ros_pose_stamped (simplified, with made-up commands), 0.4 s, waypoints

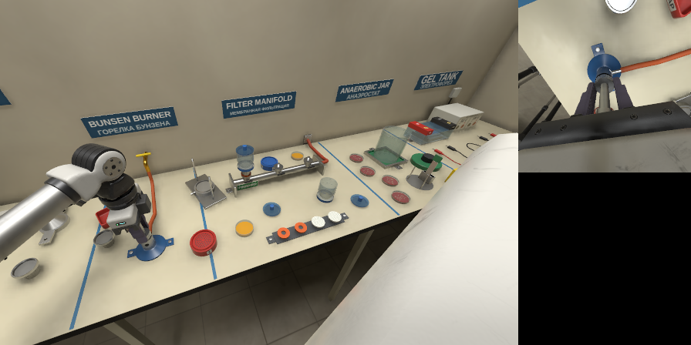R 677 -19 74, 0 -1 -100, 93 -36 0, 32. Base. Camera 237 -54 535, 61 -48 -63, -62 -78 0
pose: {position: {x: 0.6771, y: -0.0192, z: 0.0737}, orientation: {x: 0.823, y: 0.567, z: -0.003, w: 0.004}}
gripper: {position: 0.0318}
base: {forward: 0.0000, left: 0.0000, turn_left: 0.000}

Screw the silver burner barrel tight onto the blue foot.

pose: {position: {x: 0.6771, y: -0.0168, z: 0.0727}, orientation: {x: 0.989, y: 0.146, z: 0.002, w: 0.004}}
gripper: {position: 0.0218}
base: {forward: 0.0000, left: 0.0001, turn_left: 0.000}
